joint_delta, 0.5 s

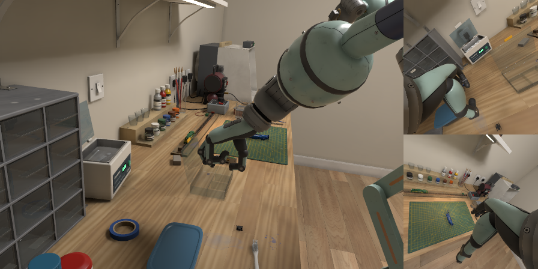R joints 107 18 -85 105 -110 93 -95, 521 18 349, 0 0 -100, 100 0 0, 96, tips 15 -12 123, 21 106 124, 4 106 125, -13 107 122. L joints 56 124 -88 137 36 -49 93, 266 563 143, 1 1 -100, -66 -75 -2, 18, tips 17 -23 107, 17 -69 108, 7 -43 74, -10 -40 66. Torso joints 402. Camera -257 952 451, 80 -50 -33, -51 -86 7

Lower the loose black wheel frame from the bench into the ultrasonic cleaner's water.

R501500500500500500500500 L526455292521257482683497t500497499i500502500m500500500r500500500
